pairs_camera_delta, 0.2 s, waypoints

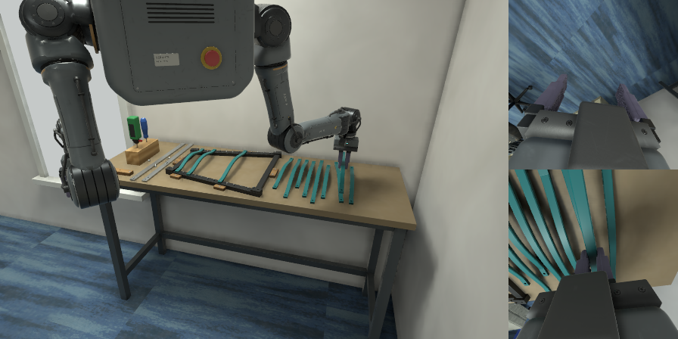R 375 -19 1346, 0 90 43, 97 11 -23, 17. L -552 66 1051, -1 91 42, 93 -16 34, 94. Base. Camera 641, 0 -91 -42

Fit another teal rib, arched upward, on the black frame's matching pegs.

R: position x=-51 y=-4 z=+7 rotation rx=-0.2 ry=+0.2 rz=+0.4 grip=-16 | L: position x=+0 y=+0 z=+0 rotation rx=+0.0 ry=+0.0 rz=+0.0 | base forward=+0 left=+0 turn_left=+0.0
